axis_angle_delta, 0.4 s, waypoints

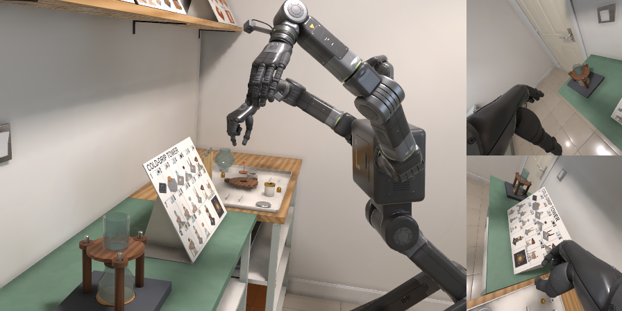R 536 -25 257, 2 1 -100, 82 58 2, 15, tips 15 26 124, 15 68 125, 6 43 74, -10 40 66, -21 39 60. L 519 480 468, 0 0 -100, -47 -88 0, 96, tips 15 12 123, 21 -106 124, 4 -106 125, -13 -107 122, -28 -104 102. Base. Camera 633 1620 597, -5 -97 -23, -100 3 6

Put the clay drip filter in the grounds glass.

right position: 0.0 0.0 0.0; rotation: -0.42 0.10 0.90 0.6; gripper: 1.5; thumb: 0.0 0.0 0.0; index: 0.0 -0.1 0.0; middle: 0.0 0.0 0.0; ring: 0.0 0.0 0.0; little: -0.1 0.0 0.0
left position: 0.0 0.0 0.0
base: -1.7 -4.0 0.0
